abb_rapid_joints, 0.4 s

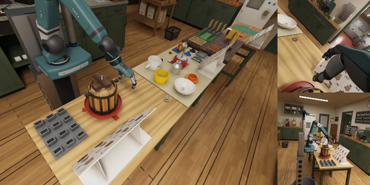R joints -18 7 127 8 8, 508 163 1040, -1 9 -100, 98 19 1, 68, tips 15 4 125, 21 87 126, 4 88 125. Torso joints 649. Base. Camera 900 -292 1585, -39 59 -71, 75 65 13
MoveAbsJ [-17.7,6.8,127.4,8.0,8.4], vmax, fine, tool0;
g_MoveTo 68.2;
Set_thumb [15.3,4.4,125.3];
Set_index [21.1,87.1,125.7];
Set_middle [4.1,88.2,125.4];
Set_torso [649.3];
Set_base [0.0,0.0,0.0];

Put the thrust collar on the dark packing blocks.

MoveAbsJ [-25.6,24.5,114.4,2.7,6.3], vmax, fine, tool0;
g_MoveTo 59.0;
Set_thumb [15.3,7.2,124.8];
Set_index [21.1,84.7,125.7];
Set_middle [4.1,85.0,125.5];
